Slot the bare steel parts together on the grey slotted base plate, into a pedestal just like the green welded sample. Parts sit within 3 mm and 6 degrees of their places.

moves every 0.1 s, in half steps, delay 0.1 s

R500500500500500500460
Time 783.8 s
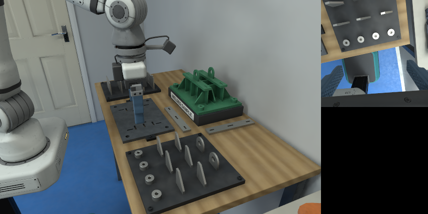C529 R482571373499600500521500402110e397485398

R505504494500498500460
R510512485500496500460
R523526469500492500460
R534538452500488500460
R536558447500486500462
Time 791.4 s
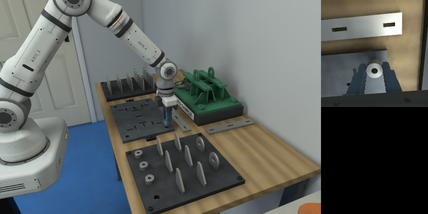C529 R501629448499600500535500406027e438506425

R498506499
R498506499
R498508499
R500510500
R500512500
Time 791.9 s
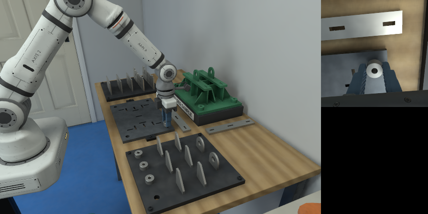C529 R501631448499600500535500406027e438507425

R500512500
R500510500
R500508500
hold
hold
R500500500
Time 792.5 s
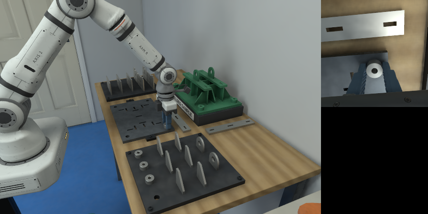C529 R501633448499600500535500406027e440508426

hold
hold
hold
R500500500500500500513
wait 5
R500494500
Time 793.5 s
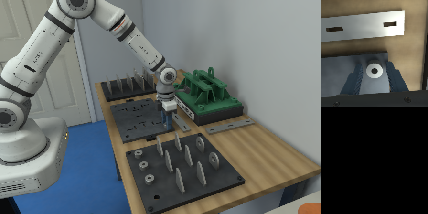C529 R501633448499600500535500406040e440508426

R498482499
R496464494
R495444479
R492436458500500500503
R487442433
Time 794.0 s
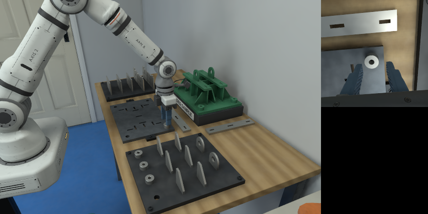C529 R500623443499600500535500406040e434503422

R484456413
R481470401
R481480396
R480486393
R479490392
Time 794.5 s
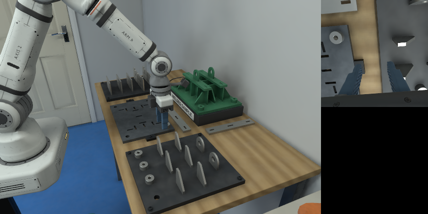C529 R496615419499600501535501406043e426496410

R478494390
R479496391
R479500392
R479506395
R479512400497500501500
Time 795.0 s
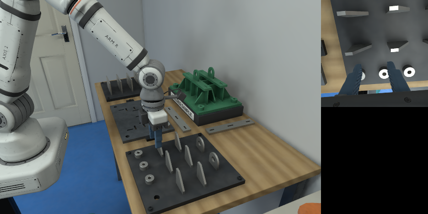C529 R490615391499600501535501406043e422494399

R482522408
R485536420
R489546438
R493544465
R497534485
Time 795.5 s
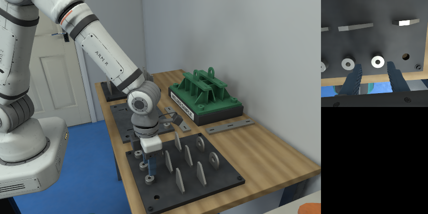C529 R487624373499600501535501406043e426497390

hold
hold
hold
hold
R500514500
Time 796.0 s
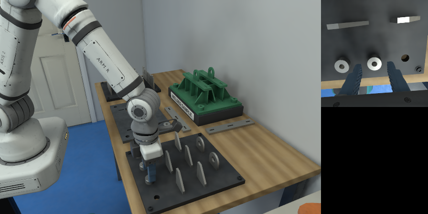C529 R486626373499600500535500406043e427498390

R499528502
R499534502
R500528500
R500516500
hold
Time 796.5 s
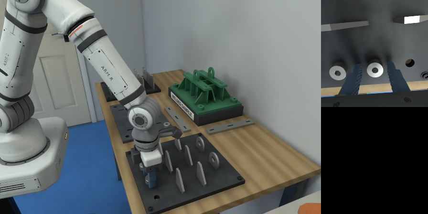C529 R486633373499600500535500406043e431500388

hold
R498500499500500500460
R498500499500500500460
R500500500500500500460
R500498500500500500467
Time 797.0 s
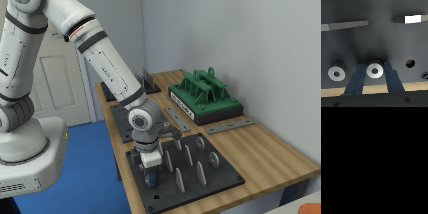C529 R486633373499600500535500406028e431500388

hold
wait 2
R500496500
R500494500
R500488500
R500486500
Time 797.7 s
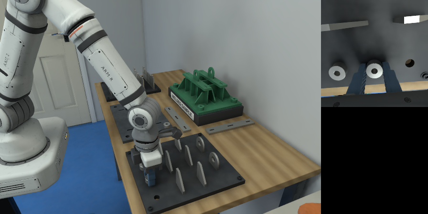C529 R486632373499600500535500406027e431500389

R500482500
R500482500
R500486500
hold
hold
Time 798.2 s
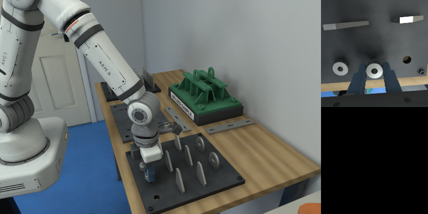C529 R486628373499600500535500406027e429498389

hold
R497486505
R495474513
R484466539
R473468562
R464478583
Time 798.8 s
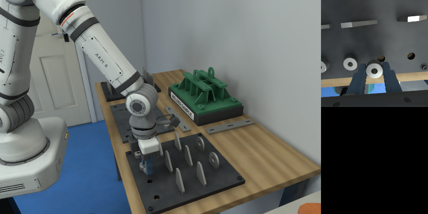C529 R483622380499600500535500406027e423494394

R461490594
R458500600
R457506602
R457510602
R458512600
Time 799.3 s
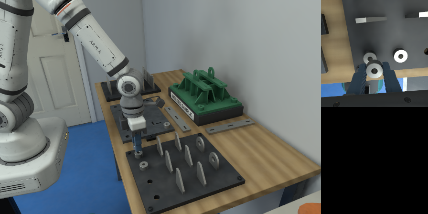C529 R472623408499600499535499406027e415491404

R459512598
R460514596
R463518589
R466522579
R475522557
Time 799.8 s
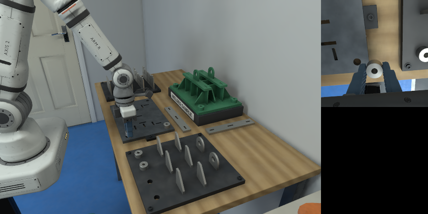C529 R463627428499600499535499406027e414490414

R486522536
R494514517
hold
hold
hold
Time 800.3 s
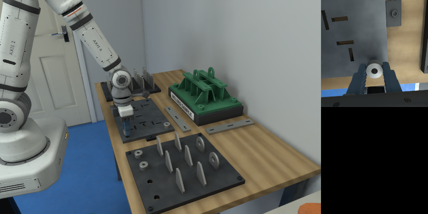C529 R461629433499600500535500406027e415491417

hold
hold
R499502497501500498500
R499506497
R500508500
R500508500
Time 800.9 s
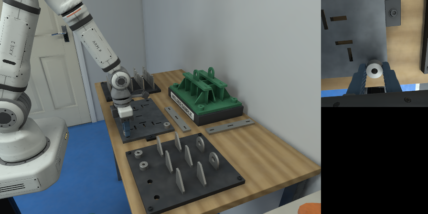C529 R461631433500600500535500406027e416492417

R500508500
R500508500
R500508500
R500508500
R500508500
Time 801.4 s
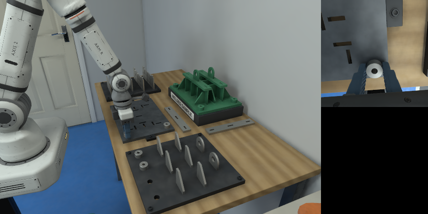C529 R461633433500600500535500406027e418493418

hold
R500502500
hold
hold
R500500500
hold
hold
hold
R500500500500500500513
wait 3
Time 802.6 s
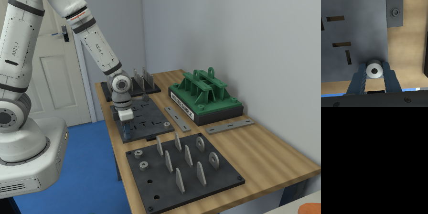C529 R461633433500600500535500406039e418493418

hold
hold
R500496500
R500486500
R502476496
R506470483
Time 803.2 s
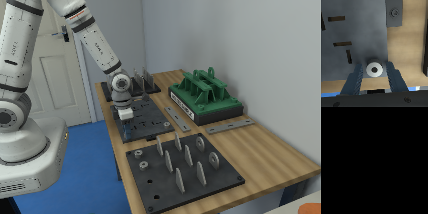C529 R461631432500600500535500406040e416492417

R516470465500500500503
R527476442
R536480424
R540482413
R540486413
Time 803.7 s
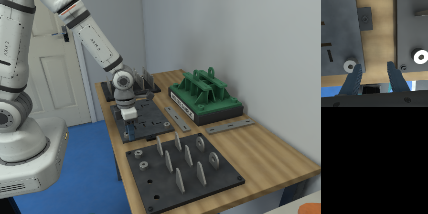C529 R469624415500600501535501406043e414490409

R538492416
R532502429
R522512453
R510516476
R505510491
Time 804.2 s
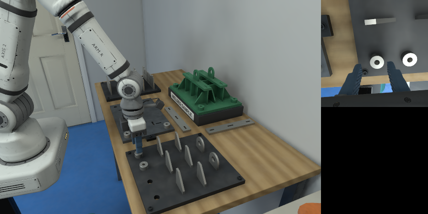C529 R475626403499600501535501406043e419492403

hold
hold
hold
R502512501
R500526500
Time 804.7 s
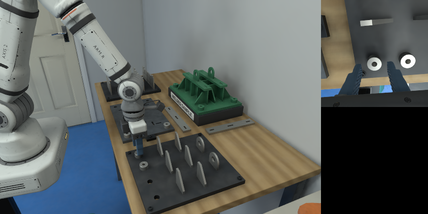C529 R475627402500600500535500406043e420493403

R500532500
R500528500
R499516502
hold
hold
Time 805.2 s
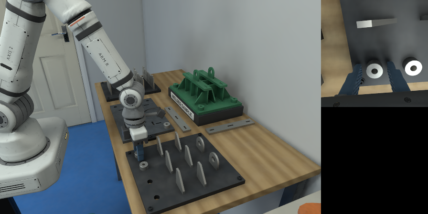C529 R475632402500600500535500406043e425495403

R498498499500500500460
R500500500499500502460
R500500500499500502460
R500500500500500500460
R500498500501500498467
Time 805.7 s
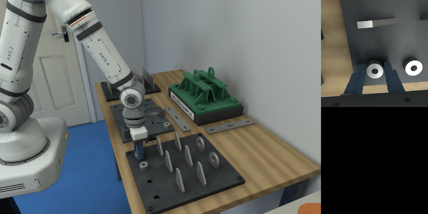C529 R475632402499600500535500406027e425495403

hold
hold
R500496500
R500494500
R500490500
R500486500
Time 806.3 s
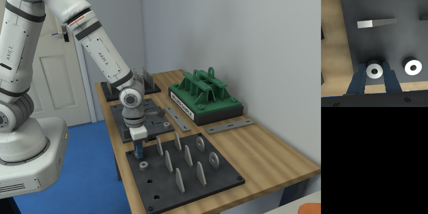C529 R475631402500600500535500406027e424495403

R500482500
R500482500
R500488500
hold
R500498500
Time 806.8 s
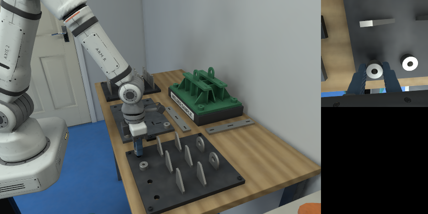C529 R475628402500600500535500406027e422493403

hold
R500496500
R497486505
R494474517
R481470542
R472470569
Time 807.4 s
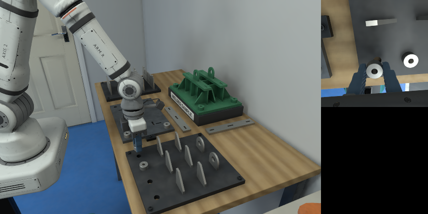C529 R474624406500600500535500406027e417491405

R464478587
R461486594
R461494599
R459500602
R458502604
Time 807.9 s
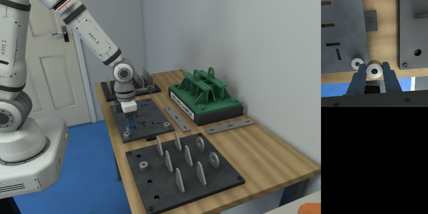C529 R463621433500600499535499406027e409489414

R457504606
R457506606
R457506606
R457508606
R455508605
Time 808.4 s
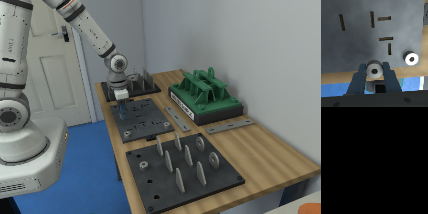C529 R452623459500600499535499406027e407490425

R456508603
R460508601
R462510597
R462512595
R463514589
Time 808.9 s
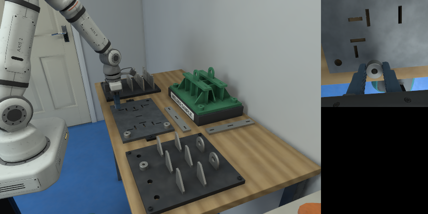C529 R443625482500600499535499406027e405493438

R465518581
R475520561
R484518539502500501500
R493510519
hold
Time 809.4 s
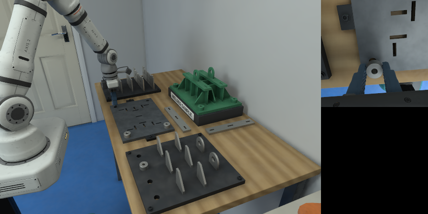C529 R437629495500600500535500406027e405497447

R500500500
hold
hold
R500500500
R500502500
R503504499
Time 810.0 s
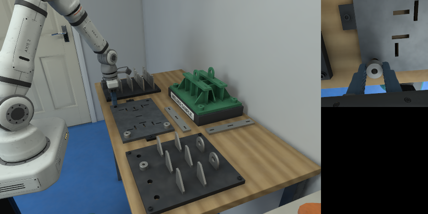C529 R437629496500600500535500406027e406497447

R504508500
R503508499
R500508500
R500508500
R500510500
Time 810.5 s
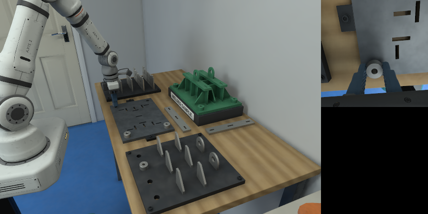C529 R438631495500600500535500406027e407498449

R500510500
R500508500
R500508500
R500506500
hold
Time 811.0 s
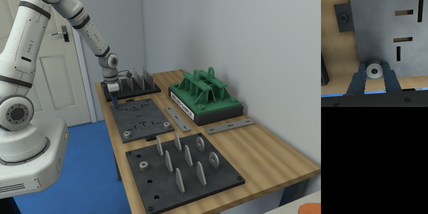C529 R438633496500600500535500406027e407499450

R500504500
hold
hold
R500500500
hold
hold
hold
R500500500500500500513
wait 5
